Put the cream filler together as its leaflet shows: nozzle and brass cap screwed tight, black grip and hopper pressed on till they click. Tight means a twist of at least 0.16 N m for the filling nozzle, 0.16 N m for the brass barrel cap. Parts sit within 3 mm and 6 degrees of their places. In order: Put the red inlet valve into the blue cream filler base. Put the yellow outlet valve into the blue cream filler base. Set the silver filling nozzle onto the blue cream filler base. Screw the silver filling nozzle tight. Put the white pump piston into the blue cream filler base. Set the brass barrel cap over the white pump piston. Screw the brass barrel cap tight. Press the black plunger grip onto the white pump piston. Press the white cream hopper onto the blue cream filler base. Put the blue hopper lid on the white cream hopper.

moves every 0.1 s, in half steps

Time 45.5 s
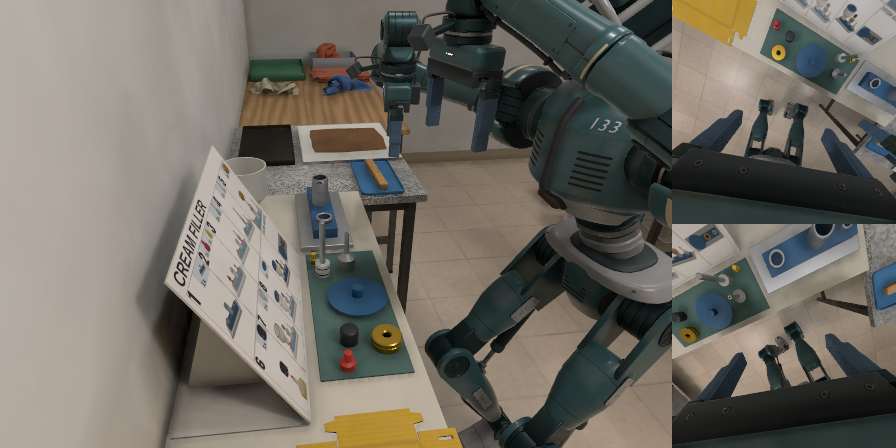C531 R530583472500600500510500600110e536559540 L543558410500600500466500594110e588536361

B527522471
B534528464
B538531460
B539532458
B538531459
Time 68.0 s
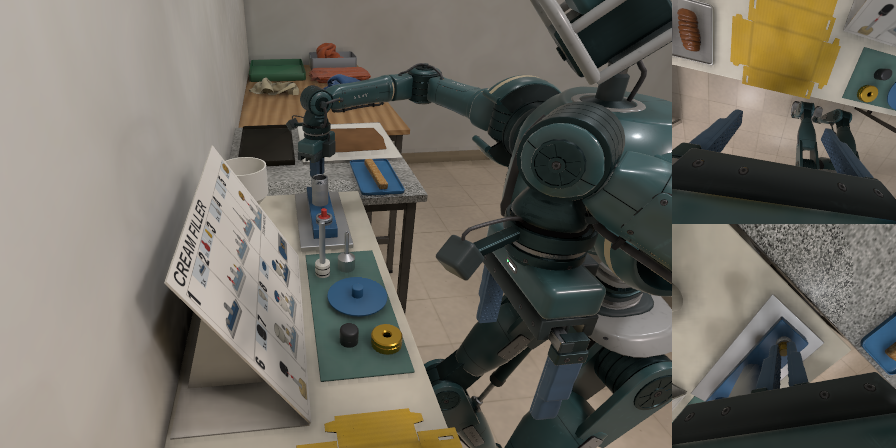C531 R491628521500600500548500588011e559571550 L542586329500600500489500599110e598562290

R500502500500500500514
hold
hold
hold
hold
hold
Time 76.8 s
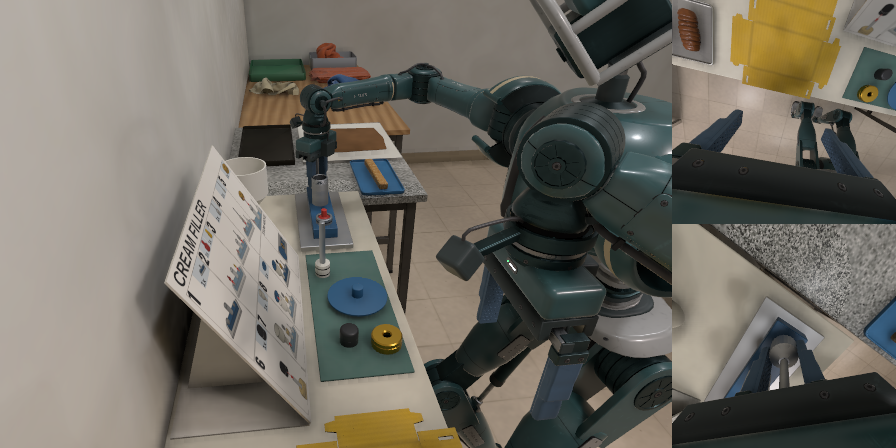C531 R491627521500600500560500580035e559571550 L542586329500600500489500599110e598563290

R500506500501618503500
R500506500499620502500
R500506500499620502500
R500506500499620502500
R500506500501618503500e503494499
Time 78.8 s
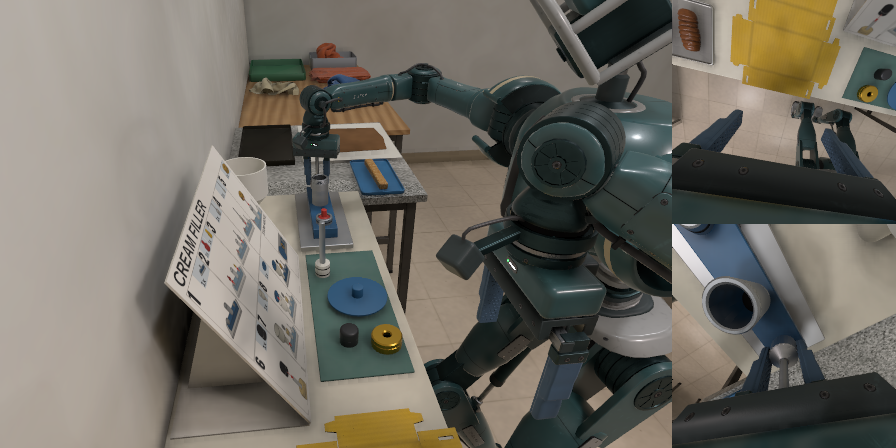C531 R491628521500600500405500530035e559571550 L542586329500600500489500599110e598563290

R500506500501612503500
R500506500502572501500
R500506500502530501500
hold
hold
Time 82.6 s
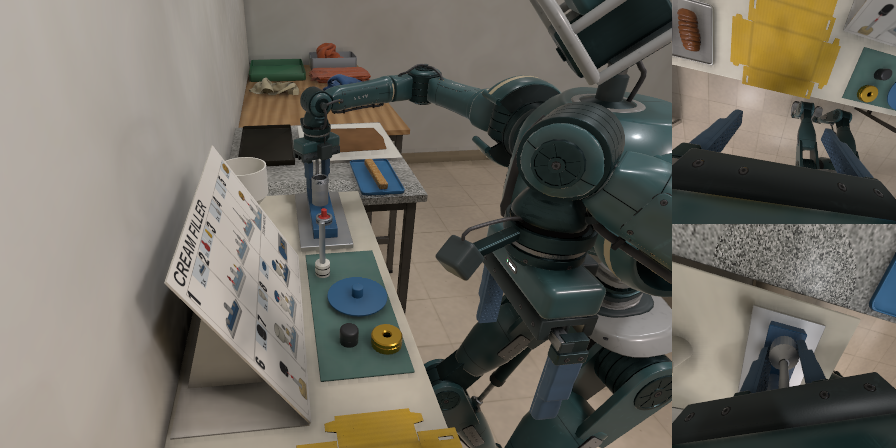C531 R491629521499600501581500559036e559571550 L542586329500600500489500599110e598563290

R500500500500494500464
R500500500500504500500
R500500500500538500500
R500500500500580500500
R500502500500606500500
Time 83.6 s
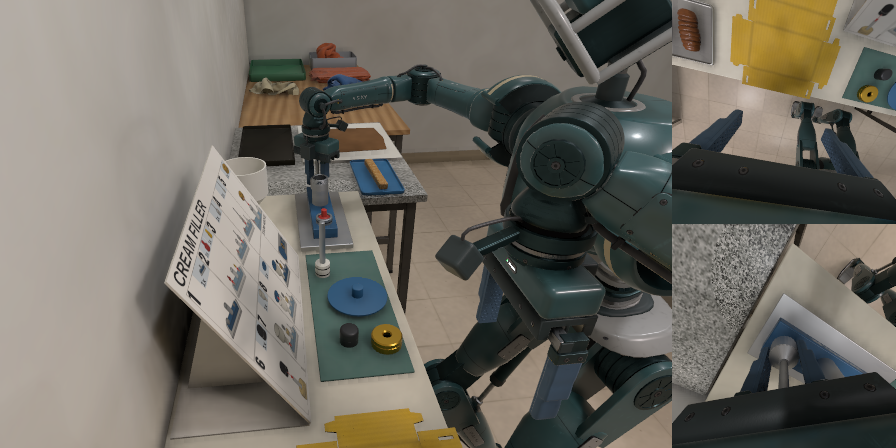C531 R491629521501600500579500438035e559572550 L542586329500600500489500599110e598562290

R502502501501614503500
R502502501501612503500e503494502 Le500500500
R502502501501614503500
R502502501501612503500
R502502501502612501500
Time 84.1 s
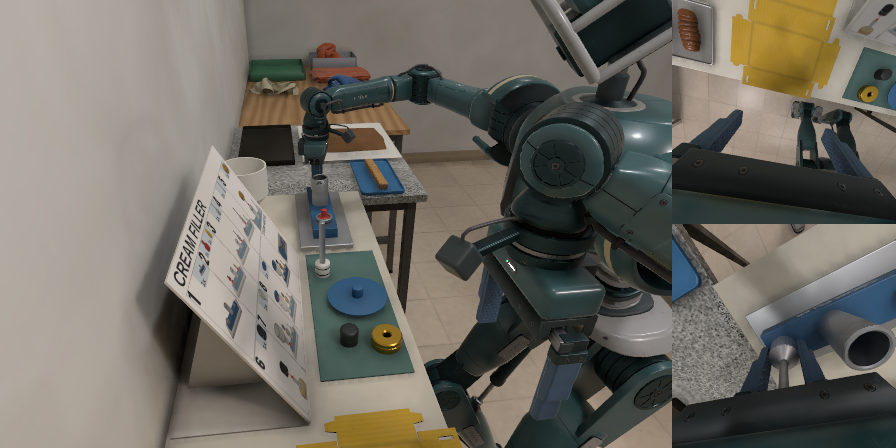C531 R491629521500600500478500402035e559571550 L542586329500600500489500599110e598562290

R502502501502614501500
R500502500502614501500
R500502500502612501500
R500502500502612501500e500494500 Le500502500
R500502500502612501500
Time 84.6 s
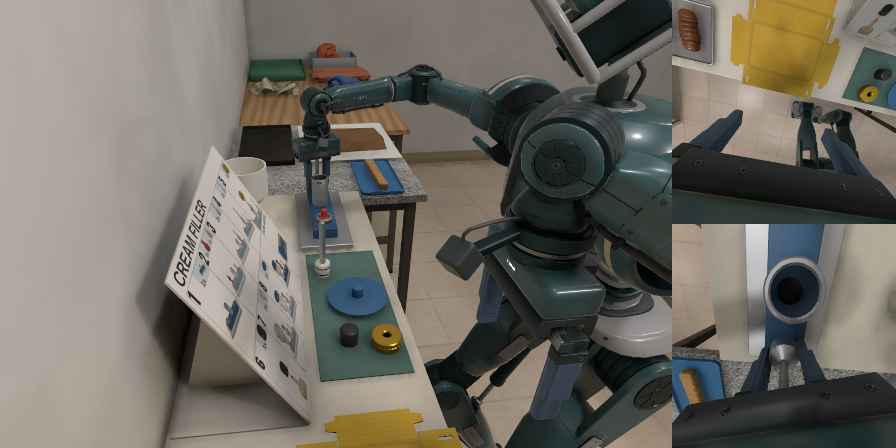C531 R491629521500600500405500468035e559572550 L542586329500600500489500599110e598562290

R500502500502614501500
R500502500502614501500
R500502500501612503500
R500500500501608503500
R500500500501576503500
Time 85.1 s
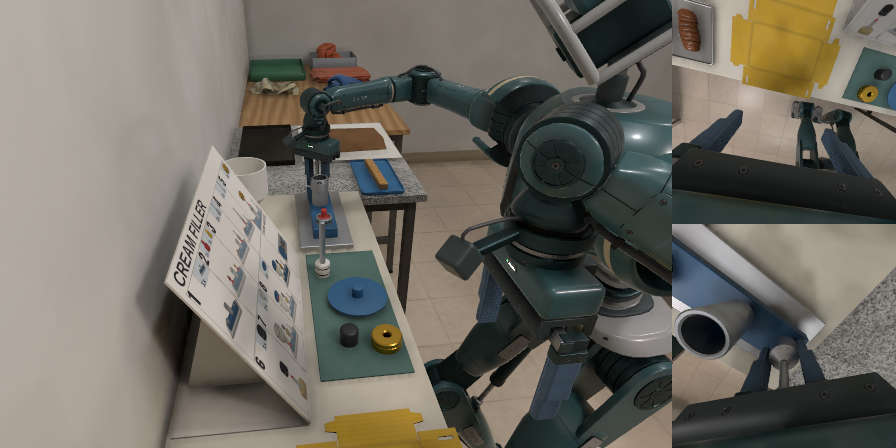C531 R491629521500600500422500562035e559572550 L542586329500600500489500599110e598563290

R500500500501534503500
hold
hold
R500500500502500501514
R500500500502500501511
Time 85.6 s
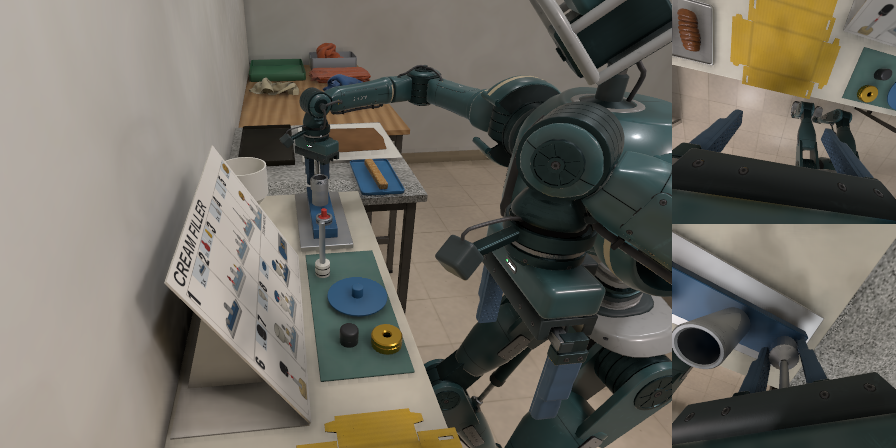C531 R491629521501600500427500568038e559572550 L542586329500600500489500599110e598563290

hold
hold
R500500500499496502500
R500500500500462500500
R500500500500420500500e501496498
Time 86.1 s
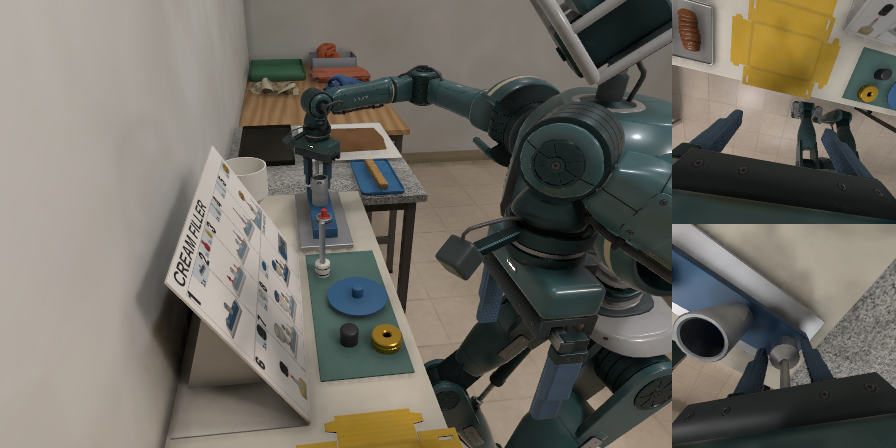C531 R491629521500600501415500553046e560572550 L542586329500600500489500599110e598563290

R500500500501394498500
R500500500501388498500
R500500500499388497500
R500500500499386497500
R500500500500386500500e500494500 Le500502500
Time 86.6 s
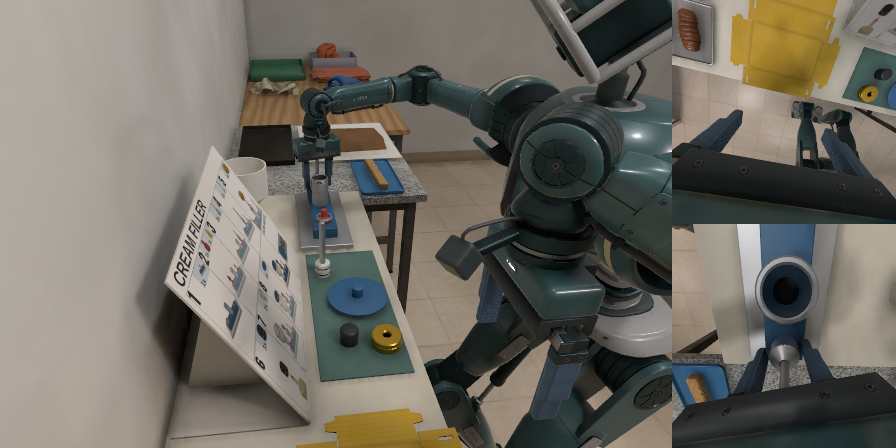C531 R491629522500600500406501466046e559572550 L542586329500600500489500599110e598562290

R500500500500386500500
R500500500500388500500
R500500500501388498500
R500500500501386498500
R500500500499388497500
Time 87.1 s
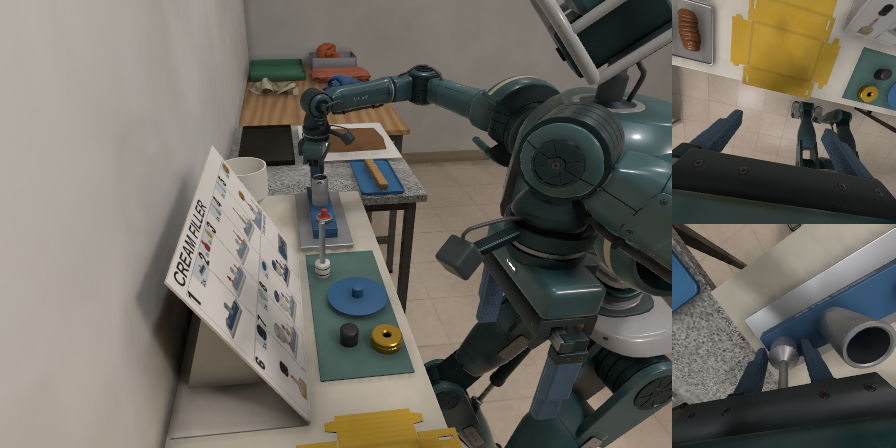C531 R491629521500600501492501400046e559572550 L542586329500600500489500599110e598563290

R500500500498386499500
R500500500500388500500e503498499
R500500500500388500500
R500500500501386498500
R500500500501388498500
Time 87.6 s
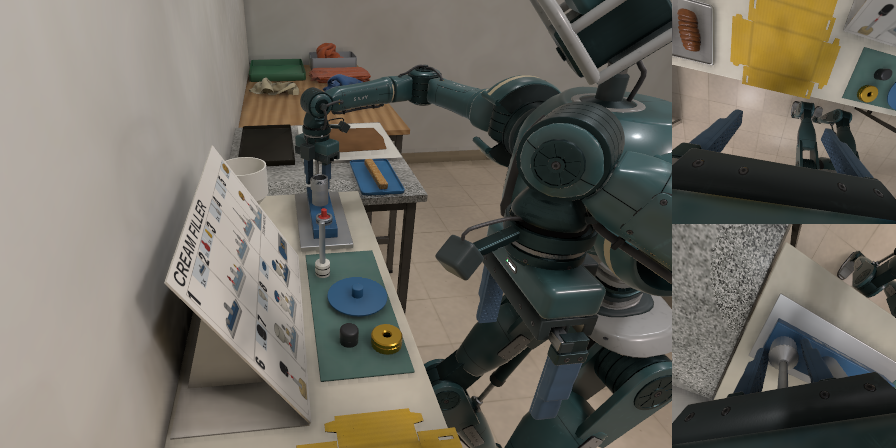C531 R491629521500600501581500441046e559572550 L542586329500600500489500599110e598562290

R500500500501386498500
R500500500498386499500e501496498
R500500500498386499500
R499500502500386500500
R500500500501388498460
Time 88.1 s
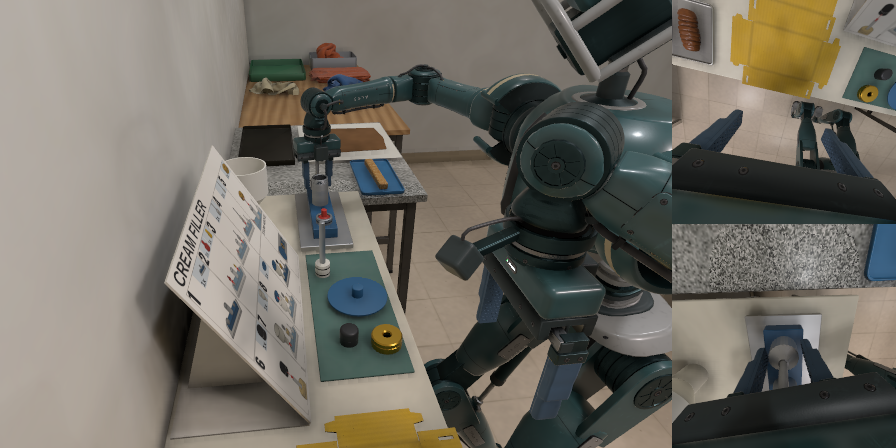C531 R491629522499600500592500540046e560572550 L542586329500600500489500599110e598562290

R500500500501424498460
R500500500500468500460
R500500500500494500463
R500500500500504500500
R500500500500538500500
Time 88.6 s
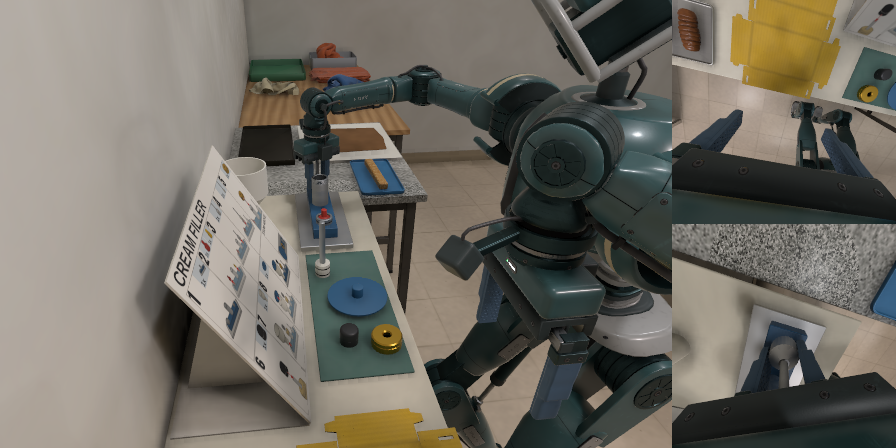C531 R491629521500600500582500557035e559572550 L542586329500600500489500599110e598562290

R500500500500580500500
R500500500500606500500e500494500 Le499500502
R502500501501612503500
R502500501501612503500
R502500501499612502500
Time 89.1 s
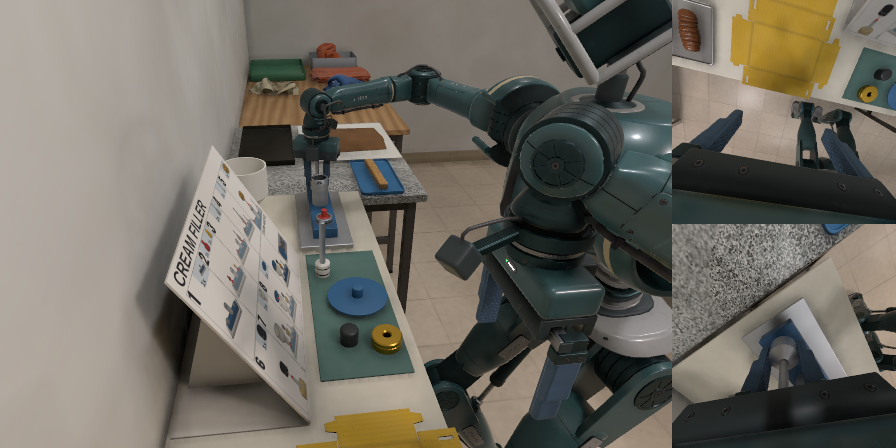C531 R491629521500600501594500466035e559572550 L542586329500600500489500599110e598562290

R502500501499612502500
R502500501501614503500
R502500501501614503500e503498499
R502500501501614503500
R502500501501614503500
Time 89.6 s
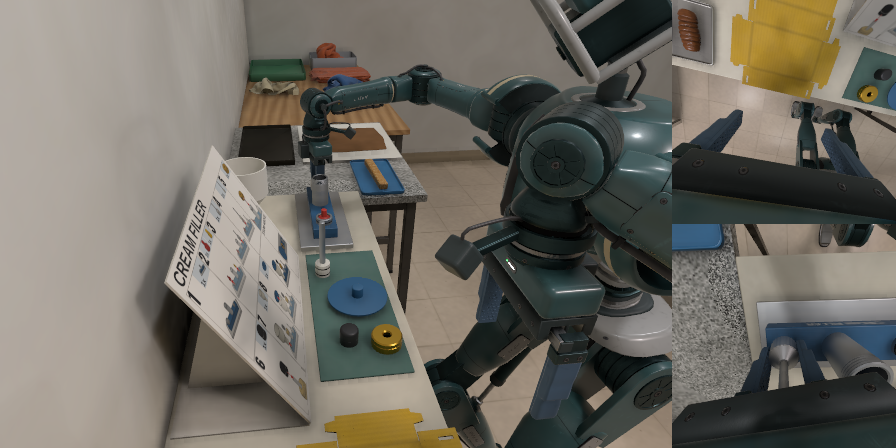C531 R491630521500600500519500402035e560572550 L542586329500600500489500599110e598562290

R502500501502614501500
R500500500502612501500e498496499
R500502500500612500500 Le498506499
R500502500500612500500e498496499 Le496510500
R500500500502614501500
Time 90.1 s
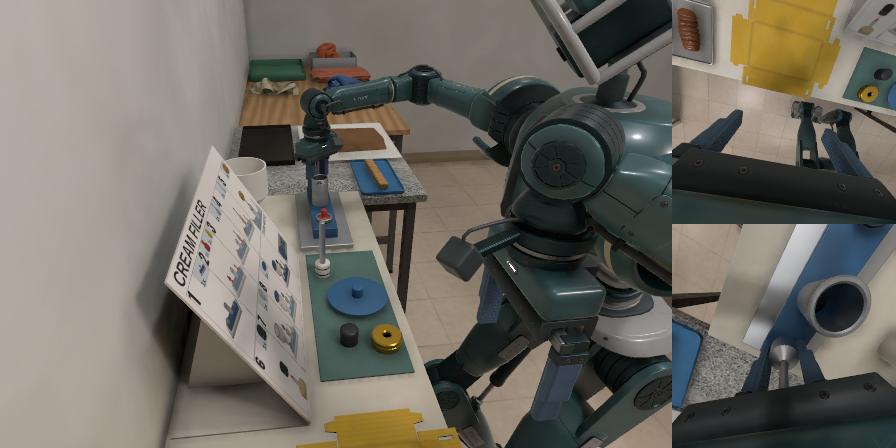C531 R491630521500600500426500433035e559572550 L542586329500600500489500599110e598563290

R500500500502614501500
R500502500502614501500
R500502500502612501500
R500502500501612503500
R500502500501612503500
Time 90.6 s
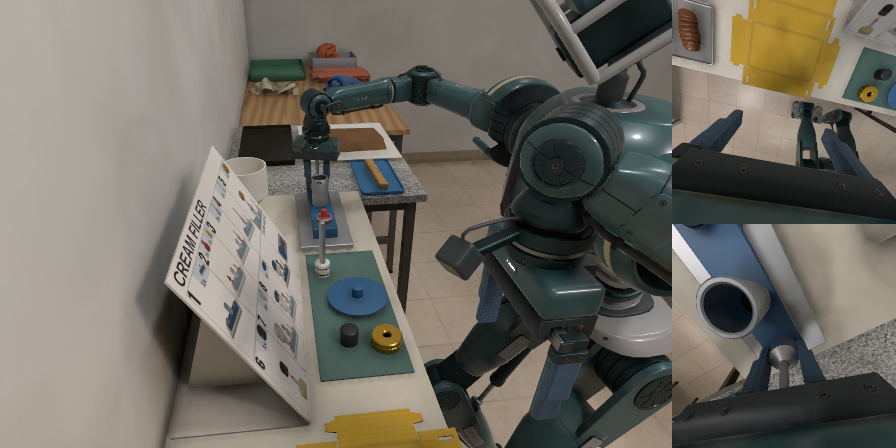C531 R491630521500600500404500529035e559572550 L542586329500600500489500599110e598563290

R502500501499610502500e503496499
R502500501499576502500
R502500501501534503500
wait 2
R500500500500500500500
hold
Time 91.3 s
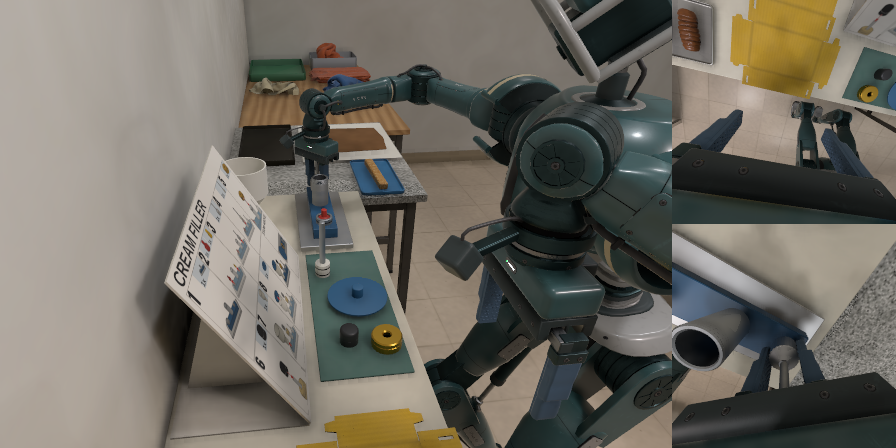C531 R491630521501600500426500568035e559572550 L542586329500600500489500599110e598562290

hold
hold
R502500501500500500514
R500500500500500500512
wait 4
R500500500500498500500
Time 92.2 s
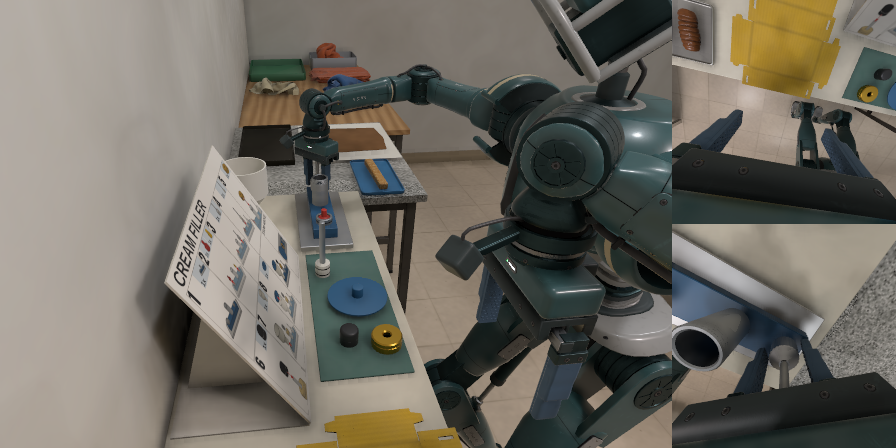C531 R491630521501600500426500568047e559572550 L542586329500600500489500599110e598562290

R500500500500470500500
R502500501500426500500
R502500501500398500500
R500500500500388500500
R500500500500388500500
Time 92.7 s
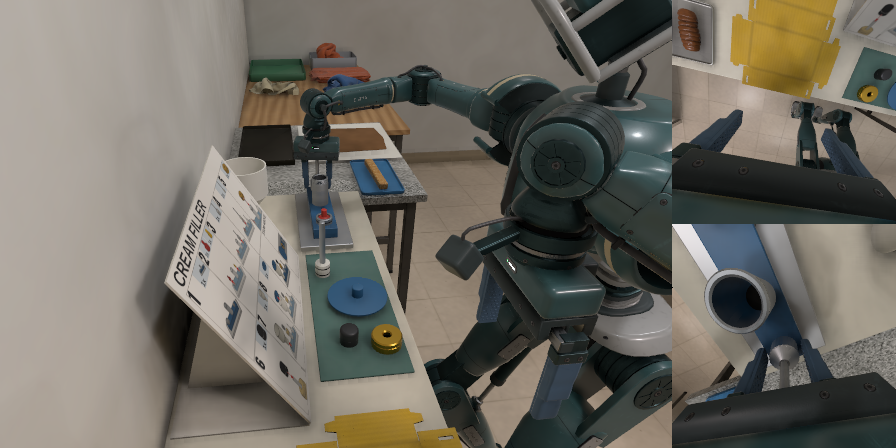C531 R491630521500600500400500499047e559572550 L542586329500600500489500599110e598562290

R500500500500386500500
R500500500501386498500
R500500500501388498500e499494502
R500500500500388500500
R500500500500388500500
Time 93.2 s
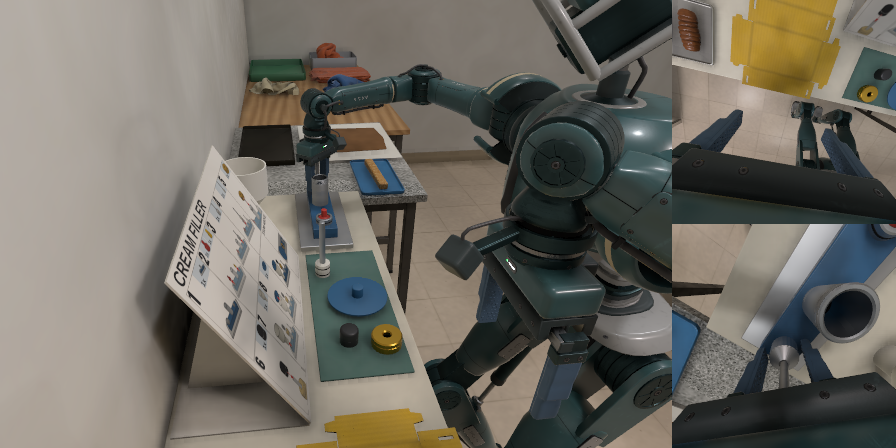C531 R491630521500600500441500419047e559572550 L542586329500600500489500599110e598562290

R500502500501388498500
R500500500501388498500
R500500500499388497500
R500500500498386499500
R500500500498386499500e500494500 Le499500502
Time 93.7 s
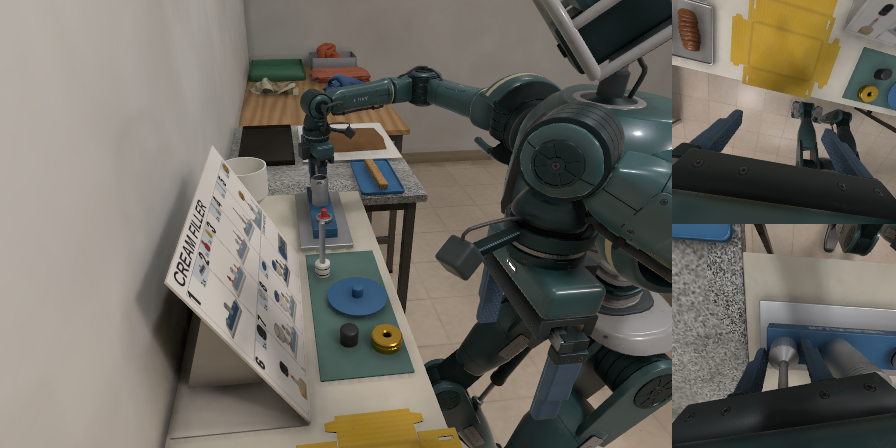C531 R491630521500600500539500408047e559573550 L542586329500600500489500599110e598562290

R500500500500388500500
R500498500500386500500
R500500500501386498500
R500500500501388498500
R500500500501388498500
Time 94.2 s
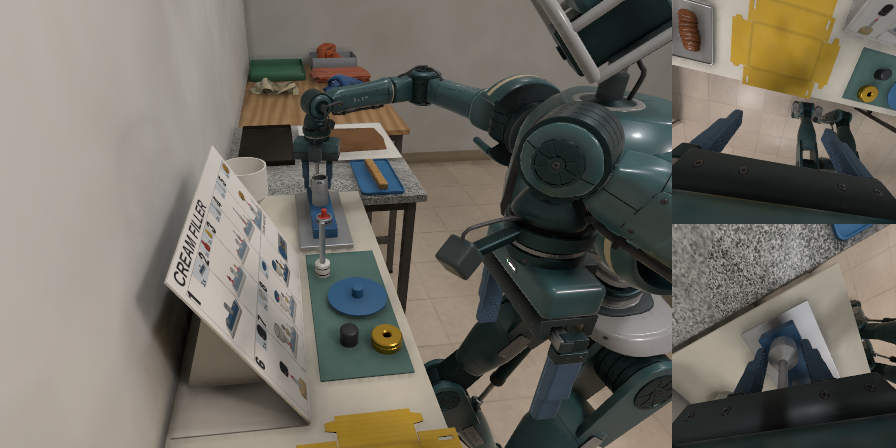C531 R491630521500600500600500495047e559572550 L542586329500600500489500599110e598562290

R500500500501386498500
R500500500501386498460e499496502
R500500500498416499460
R500500500498460499460
R499502502500490500462
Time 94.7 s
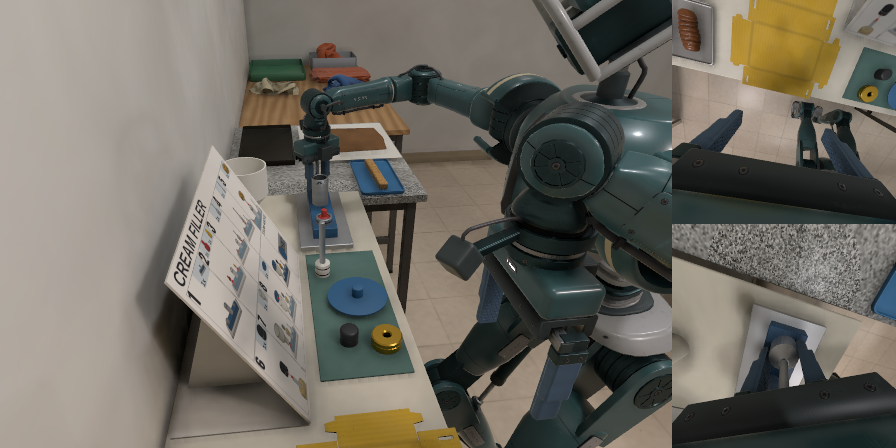C531 R491630521500600500580500560036e559572550 L542586329500600500489500599110e598562290

hold
R502502501500530500500
R502502501500578500500
R502502501500612500500
R502502501500622500500
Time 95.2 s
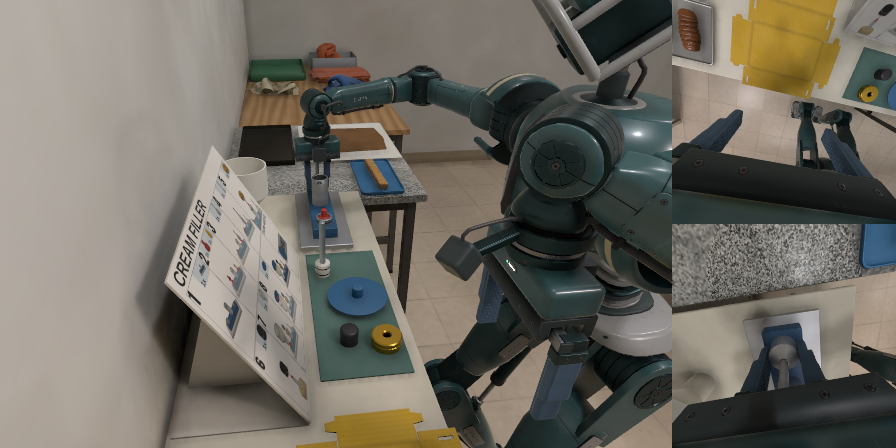C531 R491630521500600500600500507035e559572550 L542586329500600500489500599110e598562290

R502502501502620501500e500496500 Le500502500
R502502501501622503500
R502502501501622503500
R502502501501622503500
R502502501501622503500
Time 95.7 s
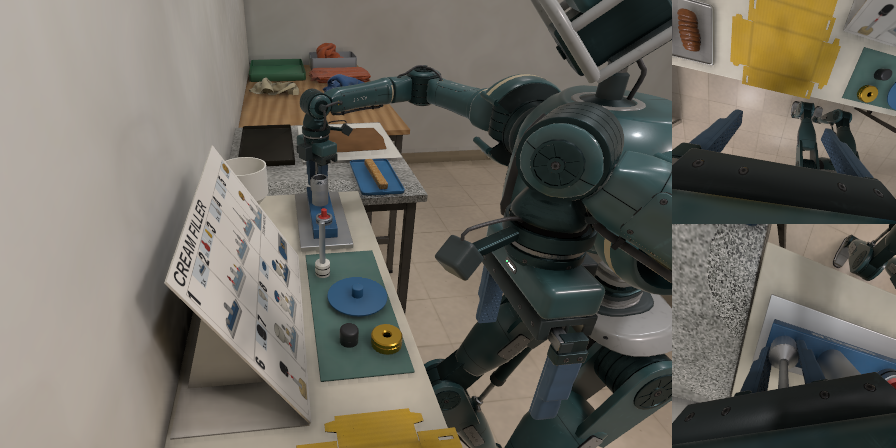C531 R491630521500600500552500414035e559572550 L542586329500600500489500599110e598562290

R502502501502622501500
R503502502502620501500e502494501 Le500500500
R503502499502622501500
R503502499502622501500
R503502499502622501500
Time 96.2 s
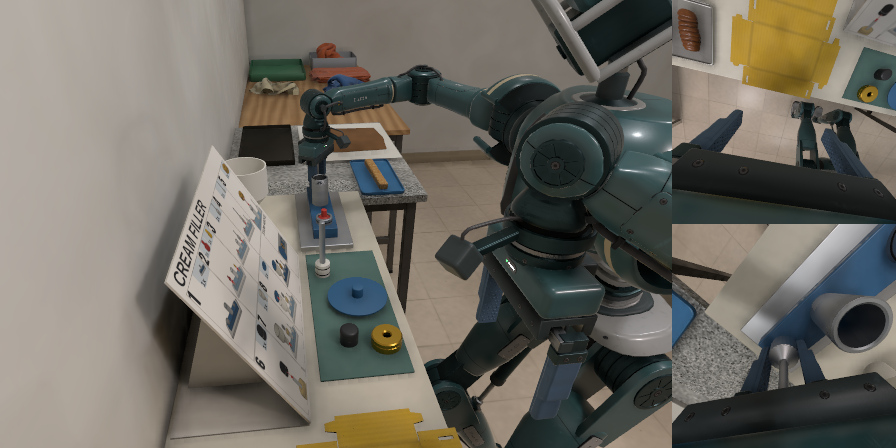C531 R491630522500600500448500415035e559572550 L542586329500600500489500599110e598562290

R503502499500620500500
R503502499500620500500
R503502499500612500500
R503502499499600502500e502494501 Le500500500
R501502498499580502500
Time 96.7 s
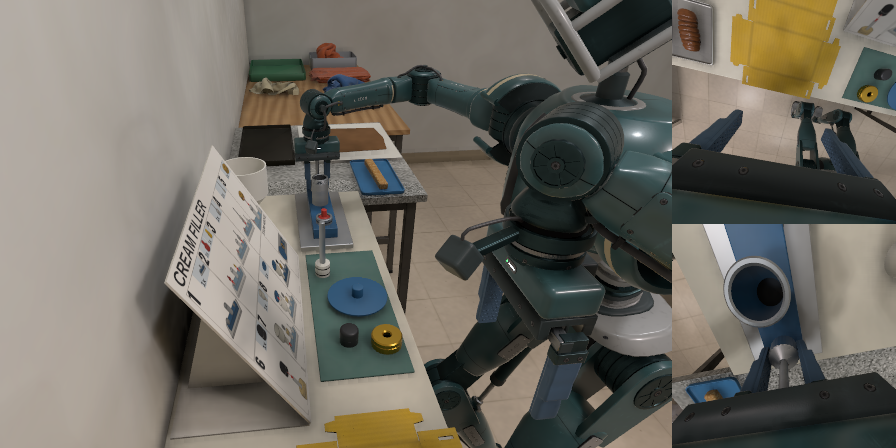C531 R491630522500600500400500497035e559572550 L542586329500600500489500599110e598562290

R501502498500564500500
R501502498500552500500
R501502498502550501500
R501502498502548501500
R501502498499548502500
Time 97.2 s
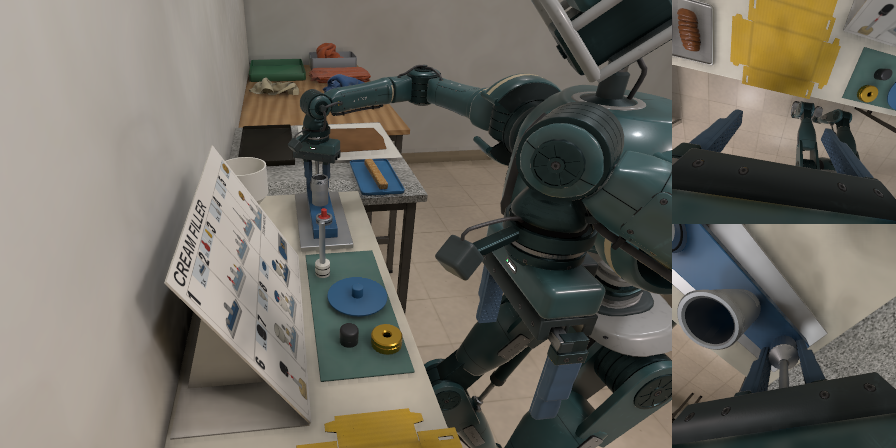C531 R491630522500600500409500542035e559572550 L542586329500600500489500599110e598562290

R501502498499550502500
R501502498501550503500
R501502498502538501500
R502500501500520500500
hold
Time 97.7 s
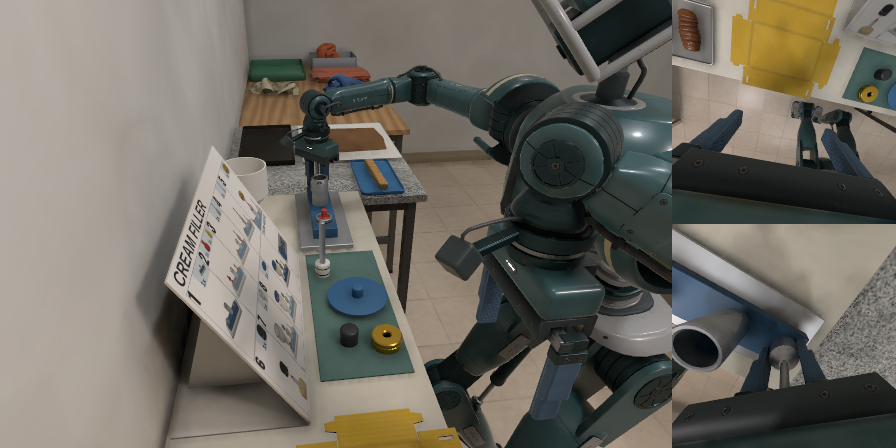C531 R491630521500600500425500567036e559572550 L542586329500600500489500599110e598562290

hold
R502500501500510500500
R502500501502520501500
R502500501502526501500
R503500499500524500500
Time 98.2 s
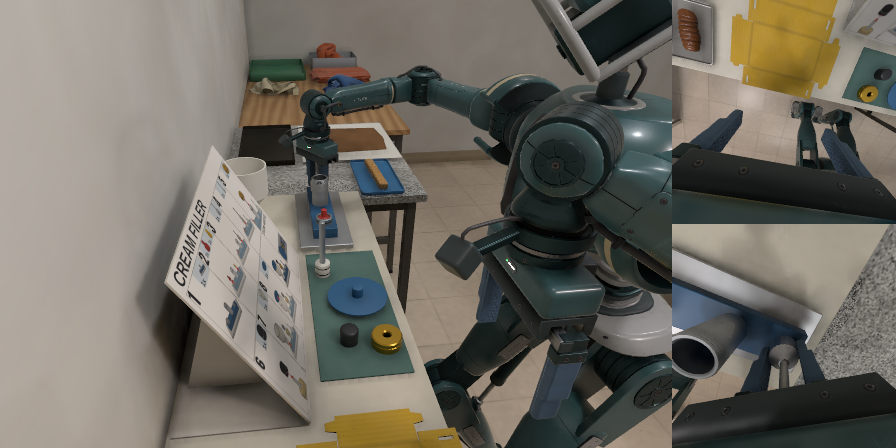C531 R491630522500600500435500576035e559572550 L542586329500600500489500599110e598562290

R501500498499514502500
hold
hold
R501500498502502501514
hold
